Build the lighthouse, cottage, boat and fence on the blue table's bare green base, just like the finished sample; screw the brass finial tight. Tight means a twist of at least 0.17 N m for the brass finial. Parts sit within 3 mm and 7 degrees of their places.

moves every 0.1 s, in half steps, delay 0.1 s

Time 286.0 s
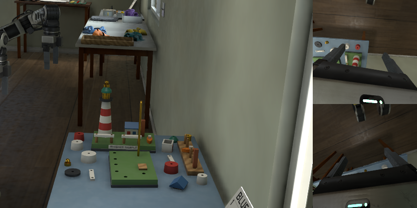C516 R360630678500600500508500600110e347593609 L397609735500600500508500600110e360573795

hold
R500494500 L500494500
R500482500e500482500 L500482500e500482500
R500464500e500464500 L500464500e500464500
R500452500e500454500 L500452500e500454500
R500450500e500454500 L500448500e500454497
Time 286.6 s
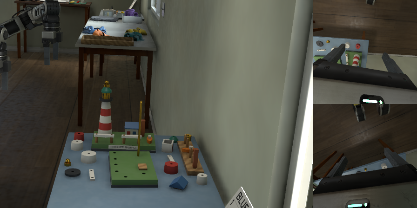C516 R360624678500600500508500600110e347588609 L397604736500600500508500600110e360569795

R500454500e500456500 L500454500e499456499
R500460500e500460500 L500460500e500460500
R500470500e500464500 L500470500e501464501
R500486500e501478499 L500486500e502478504
hold
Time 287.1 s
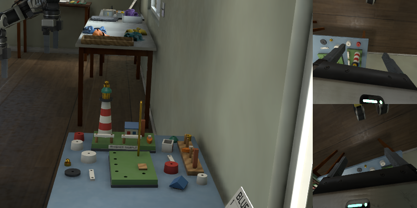C516 R360613678500600500508500600110e347577609 L397593736500600500508500600110e360557795

hold
hold
hold
hold
B503500495
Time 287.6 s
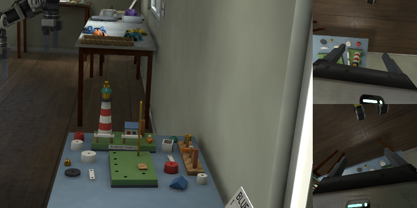C516 R360614678500600500508500600110e347576609 L397593736500600500508500600110e361556795

B509500487
B516500477
L503502497 B522499467
B528499457
R500500497 B533498448
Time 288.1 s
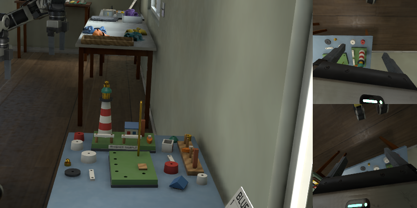C516 R364613672500600500514500599110e346576604 L404593727500600500514500599110e372556789

B538498441
L501500499 B543498435
B546497430
B549496426
R499500499 L498500496 B550496423
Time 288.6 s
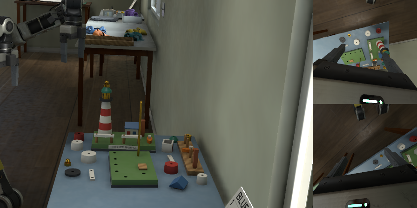C516 R374613647500600500539500592110e340576589 L428593690500600500539500592110e408556762

B551497421
B551497421
B551496423
B549496425
B546497429
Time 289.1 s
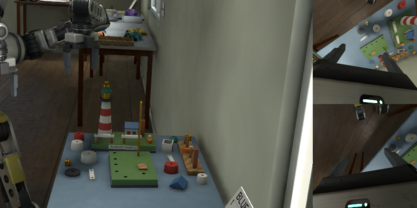C516 R378613620500600500563500578110e328576571 L441593647500600500562500578110e445556716

B543497434
L500498503 B539498441
B534498448
B528499456
B522499465
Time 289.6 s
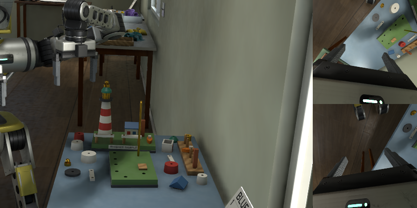C516 R375614595500600500580500561110e315576559 L442593606500600500579500561110e463556672

L500500503 B516500474
R501500501 B510500484
B504500495
B502500505
B502500514
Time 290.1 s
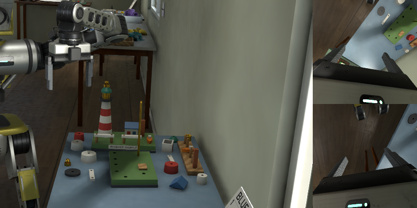C516 R373614586500600500584500554110e309576556 L441593592500600500584500554110e467556656

L503500500 B504500523
R503500500 B506500532
L501500501 B509501540
L501500501 B510501548
B511500555
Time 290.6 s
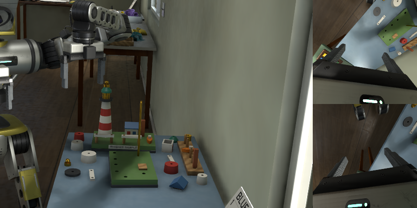C516 R382613587500600500579500562110e323576550 L449593599500600500579500562110e469556666

L501500501 B512500561
B513501567
B514501572
R501500501 B514501575
L499500501 B515501578
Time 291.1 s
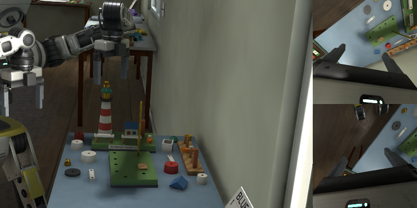C516 R409614592500600500559500581110e357576541 L470593621500600500559500581110e471556689

B515501580
B516501581
B515501580
B515501579
B515501576
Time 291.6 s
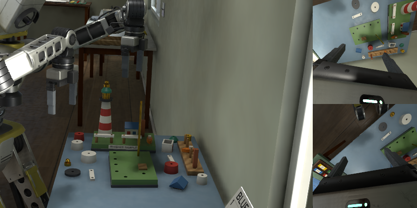C516 R436614605500600500532500595110e401576541 L485593653500600500532500595110e466556717

B514501572
B513501568
B512501563
B511501557
B510501550
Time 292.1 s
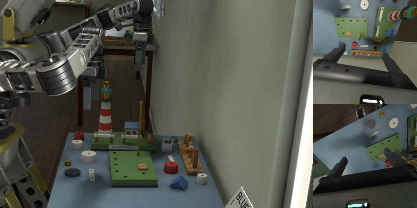C516 R454614623500600500506500600110e439576553 L490593682500600500506500600110e454556739

B508500542
B506500534
L500498497 B505500525
R499500499 B503500516
L503500497 B501500508
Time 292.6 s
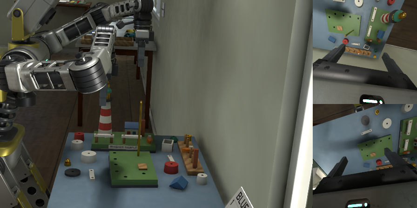C516 R462613634500600500493500600110e458576564 L489593696500600500493500600110e445556750

L500500497
hold
hold
hold
R496512507499504504470 L500504511500492500460
R492526514499510510500 L498508526500484500460
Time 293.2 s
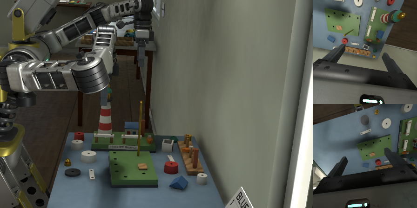C516 R462614635500600500492500600110e460576565 L489593697500600500492500600110e444556751

R488542524500516514500 L497514541500476500460
R482552530500520520500 L495518551500468500483
R481560534501522523500 L496522557500464500500
R480564539502522524500 L494522558500464500500
R480564539503524523500 L494520558500464500500
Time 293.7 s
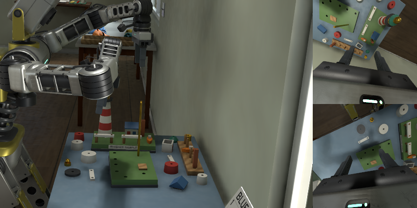C516 R458625642485599501507500600080e463583570 L488597709500600500468500595060e439559759

R480562539503524523500 L496520560500464500500
R480562539506524522500 L496522560500462500500
R480564539508524524500 L496522560500462500500e468508530
R481564540509524522500 L494520558500464500500
R480562541508524521500e497546511 L496518557500464500500
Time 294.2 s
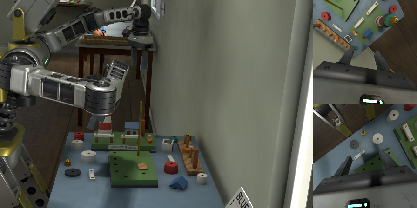C516 R453643652464593511530500596080e465596575 L487603725500600500436500577060e431563769

R480562541510524521500e493548507 L496522557501464501500
R483562541510524521500e490550504 L496520554501466501500
R484562540512524520500 L497514541500474500500
R483560541512524520500 L498510528500484500500
R484558540513522518500 L500506514500492500500
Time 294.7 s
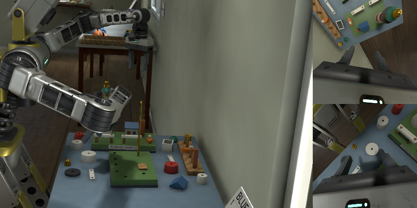C516 R448661664451582529550500586080e463610577 L486608739500600500416500554060e424567775

R487552534512520517500
R491540527510516513500
R493526519507510507500
R496514510504506504500
hold
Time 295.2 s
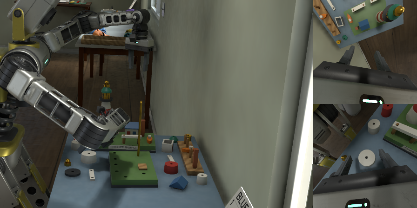C516 R444673672446571545564500577080e459622578 L486609741500600500414500551060e424567775

hold
hold
hold
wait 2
R500516500
R501534501
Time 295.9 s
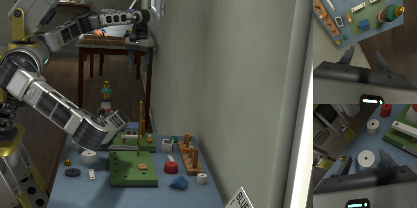C516 R444674673446571546565500576080e458623578 L486609741500600500414500551060e424567775

R499540501
R499536501
R500522500
hold
hold
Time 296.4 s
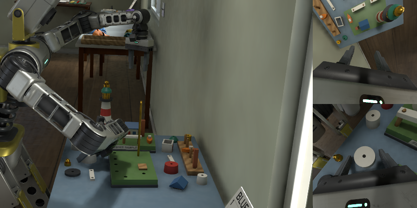C516 R444682673446570546565500576080e457627580 L486609741500600500414500551060e424567775

R500500500500500500460
R500500500500500500460
R500500500500500500460
R500500500500500500490
R500496500500500500490
R503480500500502500490
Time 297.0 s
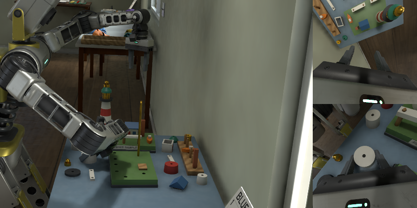C516 R444682673446571546565500576056e457627580 L486609741500600500414500551060e424567775

R508458500500506500500
R523434499500512500500
R535416501500518500500
R542404502500520500500
R544402503500522500500
